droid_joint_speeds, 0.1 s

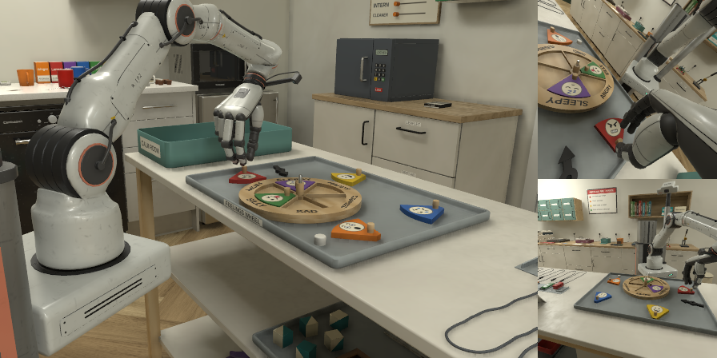R joints 2 41 66 -57 144 124, 590 -36 66, -1 -1 -100, -100 5 1, 30, tips 21 40 176, 33 92 178, 9 92 178, -14 57 94, -30 55 84. Torso joints 376. Base. Camera -505 -677 366, 85 44 -28, 46 -89 1

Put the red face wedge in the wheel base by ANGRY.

[0.01, -0.03, 0.04, 0.10, -0.07, 0.12, 0.78, 0.000, 0.000, 0.000, 0.000, 0.000, 0.000, 0.000, 0.000, 0.000, 0.000, 0.000, 0.000, 0.000, 0.000, 0.000, 0.000, 0.000, 0.000, 0.00]
